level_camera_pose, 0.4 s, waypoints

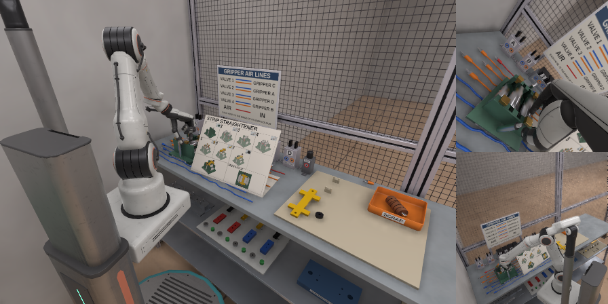R -244 521 1181, 18 97 -16, 67 0 74, 21, tips 21 37 177, 21 97 178, 9 62 105, -14 57 94, -31 56 84. Base. Camera 640, -1 45 89, 100 2 0
R439630545518597484567500574021t500500500i500500500m500500500r500500500l500500500 B500500500

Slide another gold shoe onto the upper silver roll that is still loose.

R435620548514598487567500574020t500499500i500499500r500500499
